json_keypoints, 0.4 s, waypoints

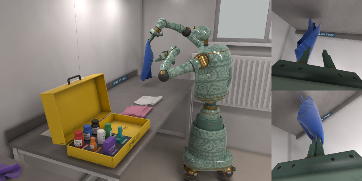R 622 -20 452, 59 1 -81, 28 94 21, 3. L 480 114 292, 82 -29 -50, 33 94 0, 40. Base. Camera -260 2138 667, 41 -86 -30, -90 -43 -1
{"right": {"points": [551.1, -20.9, 548.6, 618.6, -31.1, 449.2, 625.1, -9.3, 454.1]}, "left": {"points": [381.9, 149.1, 351.7, 489.9, 142.8, 291.6, 469.8, 86.0, 291.7]}, "base": [0.0, 0.0, 0.000]}

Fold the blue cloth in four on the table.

{"right": {"points": [551.7, -20.8, 549.0, 619.0, -31.9, 449.5, 626.1, -8.3, 454.8]}, "left": {"points": [388.6, 147.2, 340.3, 496.6, 140.9, 280.2, 476.5, 84.1, 280.3]}, "base": [0.0, -0.5, 0.000]}
